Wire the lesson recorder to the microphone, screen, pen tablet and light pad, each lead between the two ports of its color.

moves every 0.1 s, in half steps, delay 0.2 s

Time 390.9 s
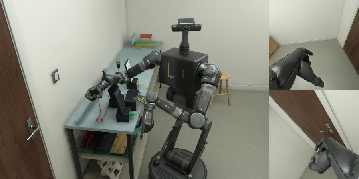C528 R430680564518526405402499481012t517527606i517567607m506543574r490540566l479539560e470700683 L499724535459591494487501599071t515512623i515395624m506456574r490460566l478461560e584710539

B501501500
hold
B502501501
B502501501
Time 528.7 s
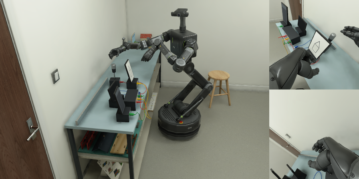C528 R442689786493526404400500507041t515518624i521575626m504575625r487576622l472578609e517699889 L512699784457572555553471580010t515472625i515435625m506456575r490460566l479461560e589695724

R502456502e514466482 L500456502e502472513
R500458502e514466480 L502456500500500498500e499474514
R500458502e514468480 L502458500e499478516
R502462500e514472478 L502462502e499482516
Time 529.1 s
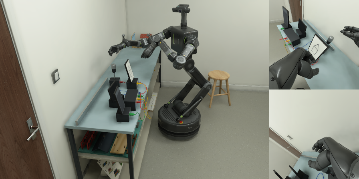C528 R441680786493526404400500507041t515518624i521575626m504575625r487576622l472578609e521690886 L511690784457572555553471580010t515472625i515435625m506456575r490460566l479461560e590688727

R502470502e516478479 L502470502e503488517
R502484502e514492478 L502482502e501502516
Re509502483 Le498510512
hold
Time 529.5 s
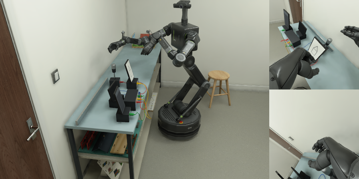C528 R441673786493526404400500507041t515518624i521575626m504575625r487576622l472578609e523686883 L511684784458572555553470579010t515472625i515435625m506456575r490460566l479461560e590685729

hold
hold
hold
hold
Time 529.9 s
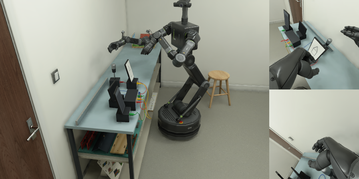C528 R441673786493526404400500507041t515518624i521575626m504575625r487576622l472578609e525687881 L511683784458572555553470579010t515472625i515435625m506456575r490460566l479461560e589687731

B501502499
B502506498
B503512496
B504516495
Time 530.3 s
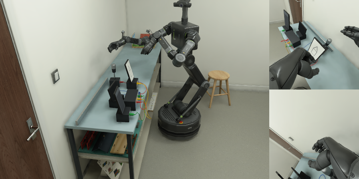C528 R441673786493526404400500508041t515518624i521575626m504575625r487576622l472578609e525687880 L511683784458572555553471579010t515472625i515435625m506456575r490460566l479461560e589687730

B506521493
L503498496 B507525492
B508530490
B509533489
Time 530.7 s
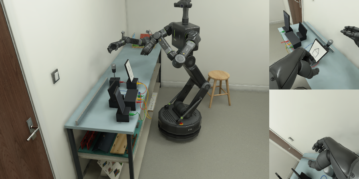C528 R441673781491526404400500509041t515518624i521575626m504575625r487576622l472578609e525687875 L511683778459572556554471579010t515472625i515435625m506456575r490460566l479461560e588687725

B511537487
B512541486
B513545485
B513548484
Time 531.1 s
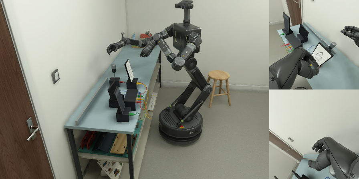C528 R439673772488526404401500513041t515518624i521575626m504575625r487576622l472578609e527687864 L509683766461572557557471577010t515472625i515435625m506456575r490460566l479461560e585687711

B515552482
B516555481
B517558480
B517560480
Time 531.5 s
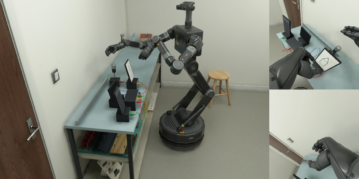C528 R436673759483526405402500518041t515518624i521575626m504575625r487576622l472578609e529687847 L506683750464572559561471574010t515472625i515435625m506456575r490460566l479461560e579687692

B518562479
B518563479
B519566478
B520567477
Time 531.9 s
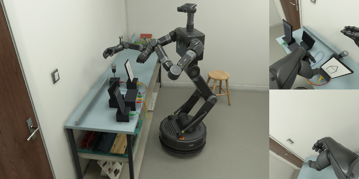C528 R432673741476526406403500525041t515518624i521575626m504575625r487576622l472578609e530687820 L500683727468572561566471569010t515472625i515435625m506456575r490460566l479461560e568686661

B520567477
B520568477
B520568477
B520568477
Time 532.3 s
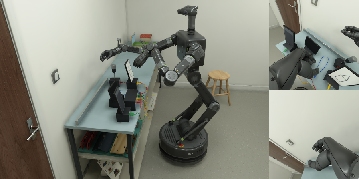C528 R426673726471526408405500530041t515518624i521575626m504575625r487576622l472578609e530687802 L494683707472572563570470565010t515472625i515435625m506456575r490460566l479461560e559686641

B520568477
B520567477
B519567477
B519565478
